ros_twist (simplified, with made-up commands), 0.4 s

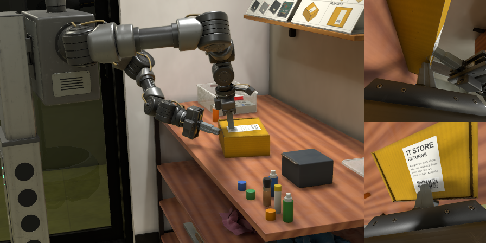R 601 -164 867, 23 17 -96, -36 -90 -24, 0. L 548 -151 849, 60 -76 -24, 15 -19 97, 0. Base. Camera -284 -1863 1406, 37 89 -26, 92 -39 -3

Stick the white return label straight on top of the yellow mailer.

right_twist: {linear: {x: -0.002, y: -0.002, z: 0.037}, angular: {x: 0.01, y: 0.00, z: 0.00}}
right_gripper: {position: 0.040}
left_twist: {linear: {x: -0.001, y: 0.002, z: 0.001}, angular: {x: 0.00, y: 0.00, z: 0.00}}
left_gripper: {position: 0.000}
cmd_vel: {linear: {x: 0.000, y: 0.000}, angular: {z: 0.000}}
